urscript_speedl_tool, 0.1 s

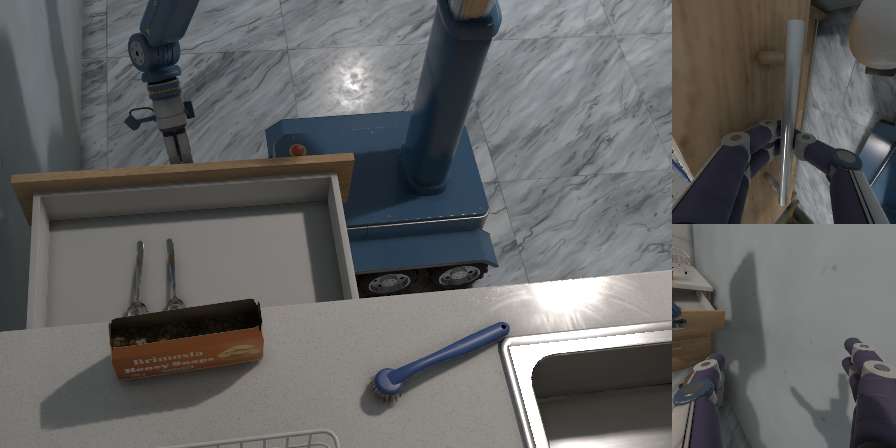R -372 953 1440, -61 23 -76, -77 -36 52, 126, tips 0 -75 146, 12 74 147, -12 74 147. L -166 1276 887, 26 72 -64, -10 68 73, 0, tips 0 8 143, 12 4 142, -12 1 144. Camera 1308, 8 85 53, 100 -9 0

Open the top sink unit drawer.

speedl(in_tool([0.000, 0.000, 0.000, 0.00, 0.00, 0.00]), a=5) # right
rq_move(0) # right
set_thumb([0.000, 0.000, 0.000]) # right
set_index([0.000, 0.000, 0.000]) # right
set_middle([0.000, 0.000, 0.000]) # right
speedl(in_tool([-0.005, 0.019, -0.006, 0.00, 0.00, 0.00]), a=5) # left
rq_move(255) # left
set_thumb([0.000, 0.000, 0.000]) # left
set_index([0.000, 0.000, 0.000]) # left
set_middle([0.000, 0.000, 0.000]) # left
